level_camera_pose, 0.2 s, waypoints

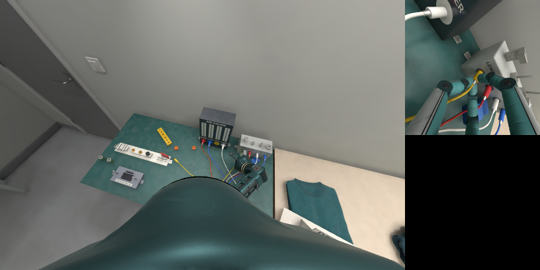R 256 796 380, 23 58 78, 91 -40 3, 5, tips 0 -6 152, 18 10 152, -5 3 152. Base. Camera 1652, 0 83 56, 100 0 0
R564699345523558578591460503005t500500500i500500500m500500500 B500500500

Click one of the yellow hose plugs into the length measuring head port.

R565700348523559578591460504011t500519488i474485485m523487482
